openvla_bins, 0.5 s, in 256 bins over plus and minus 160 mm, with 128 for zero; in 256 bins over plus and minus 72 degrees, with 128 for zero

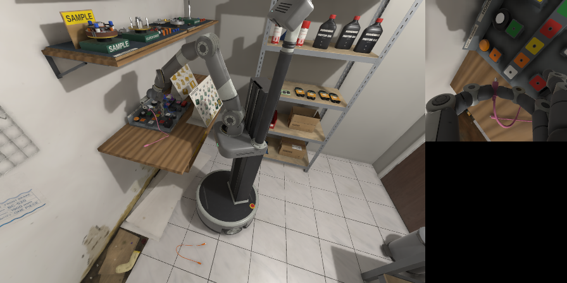R -462 -236 1236, -51 67 54, 81 15 57, 4, tips 0 -16 159, 30 95 176, 0 11 161, -30 94 176. Base. Camera 1689, 5 -75 -67

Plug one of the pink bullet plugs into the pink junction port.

153 71 194 93 173 167 0 128 128 128 128 128 128 128 128 128 128 128 128 128 128 128
